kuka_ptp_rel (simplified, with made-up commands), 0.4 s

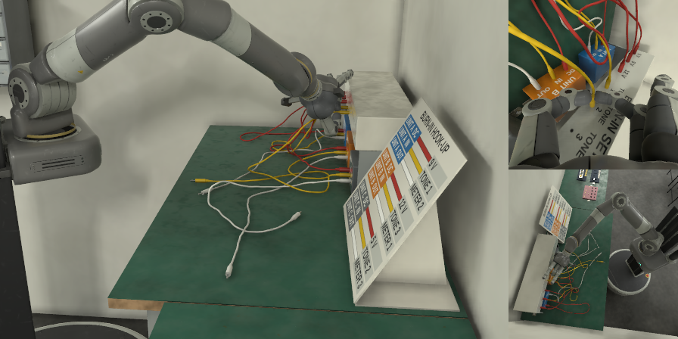R joints 61 55 57 98 29 12 -111, 802 -104 139, 76 39 -52, 31 48 82, 2, tips 0 -14 157, 30 110 169, 0 11 159, -30 112 168. Torso joints 677. Base. Camera -120 -1391 560, 43 83 -35, 89 -46 0

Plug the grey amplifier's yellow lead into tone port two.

PTP_REL {A1 4.17, A2 -2.03, A3 3.02, A4 4.88, A5 0.49, A6 -1.28, A7 0.20}
GRIP(16.5)
SET_thumb({thumb_x 0.0, thumb_y -4.3, thumb_z 1.2})
SET_index({index_x 0.0, index_y 1.8, index_z -0.6})
SET_middle({middle_x 0.0, middle_y 5.4, middle_z 2.7})
SET_ring({ring_x 0.0, ring_y 4.6, ring_z -5.0})
